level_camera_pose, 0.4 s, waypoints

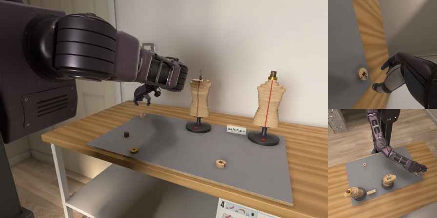R -108 283 955, 4 87 49, -100 0 8, 26, tips 12 12 104, 13 66 105, 5 37 62, -8 34 55, -18 33 50. Base. Camera 360, 0 31 95, 100 1 0
R473571489504587549400500508026t500500500i500500500m500500500r500500500l500500500 B500500500

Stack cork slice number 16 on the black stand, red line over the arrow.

R473578489503587550400500506026
